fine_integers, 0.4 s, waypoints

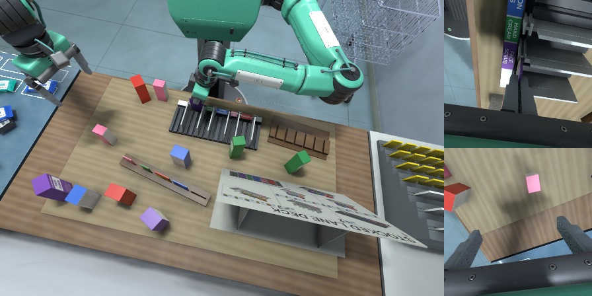R 515 -366 253, -1 0 -100, 92 -38 -1, 110. L 424 -44 98, -4 -25 -97, 99 -17 0, 2. Base. Camera 876 19 728, -39 5 -92, -3 100 7
51467,-36560,25291,-26077,-17436,53,11000,42355,-4393,9772,22657,19092,-2933,166,0,0,0

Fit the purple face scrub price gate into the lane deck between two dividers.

51485,-36553,25286,-26082,-17441,63,11000,42276,-4360,7871,22620,19060,-2943,13,-2,-1,-2
